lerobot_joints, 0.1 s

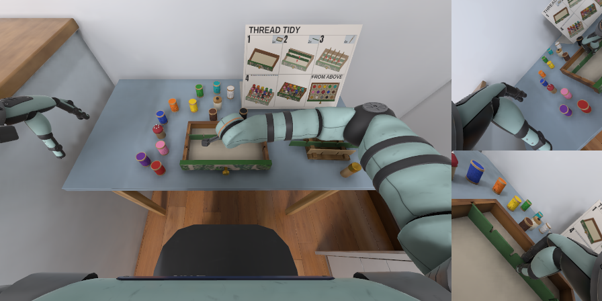R joints 77 31 -83 103 58 -94 122, 497 1 34, 8 1 -100, 100 6 8, 0, tips 13 32 105, 18 43 106, 4 43 106. L joints -25 95 54 143 109 -89 80, 338 323 258, 0 0 -100, -100 0 0, 81, tips 13 10 103, 18 -89 104, 3 -89 105. Torso joints 242. Base. Head 0 52. Camera 131 2 532, 52 0 -86, 0 -100 0
{"right_j1.pos": 76.8, "right_j2.pos": 31.4, "right_j3.pos": -82.6, "right_j4.pos": 103.2, "right_j5.pos": 57.6, "right_j6.pos": -94.3, "right_j7.pos": 122.3, "right_grip.pos": 0, "right_thumb_x.pos": 13.2, "right_thumb_y.pos": 31.7, "right_thumb_z.pos": 104.8, "right_index_x.pos": 17.9, "right_index_y.pos": 43.4, "right_index_z.pos": 105.9, "right_middle_x.pos": 3.9, "right_middle_y.pos": 43.0, "right_middle_z.pos": 105.8, "left_j1.pos": -25.1, "left_j2.pos": 95.1, "left_j3.pos": 54.0, "left_j4.pos": 143.1, "left_j5.pos": 109.3, "left_j6.pos": -89.1, "left_j7.pos": 79.9, "left_grip.pos": 100, "left_thumb_x.pos": 12.7, "left_thumb_y.pos": 10.3, "left_thumb_z.pos": 103.3, "left_index_x.pos": 17.8, "left_index_y.pos": -89.0, "left_index_z.pos": 104.3, "left_middle_x.pos": 3.4, "left_middle_y.pos": -89.5, "left_middle_z.pos": 105.3, "t1.pos": 242.2, "forward.pos": 0.0, "left.pos": 0.0, "turn_left.pos": 0.0, "pan.pos": -0.1, "tilt.pos": 51.6}

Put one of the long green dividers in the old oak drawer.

{"right_j1.pos": 76.8, "right_j2.pos": 31.4, "right_j3.pos": -82.5, "right_j4.pos": 103.3, "right_j5.pos": 57.7, "right_j6.pos": -94.3, "right_j7.pos": 122.3, "right_grip.pos": 0, "right_thumb_x.pos": 13.2, "right_thumb_y.pos": 30.9, "right_thumb_z.pos": 104.7, "right_index_x.pos": 17.9, "right_index_y.pos": 44.4, "right_index_z.pos": 105.9, "right_middle_x.pos": 3.9, "right_middle_y.pos": 43.8, "right_middle_z.pos": 105.6, "left_j1.pos": -25.1, "left_j2.pos": 95.1, "left_j3.pos": 54.0, "left_j4.pos": 143.1, "left_j5.pos": 109.3, "left_j6.pos": -89.1, "left_j7.pos": 79.9, "left_grip.pos": 100, "left_thumb_x.pos": 12.7, "left_thumb_y.pos": 10.3, "left_thumb_z.pos": 103.3, "left_index_x.pos": 17.8, "left_index_y.pos": -89.0, "left_index_z.pos": 104.3, "left_middle_x.pos": 3.4, "left_middle_y.pos": -89.5, "left_middle_z.pos": 105.3, "t1.pos": 242.1, "forward.pos": 0.0, "left.pos": 0.0, "turn_left.pos": 0.0, "pan.pos": -0.1, "tilt.pos": 51.6}
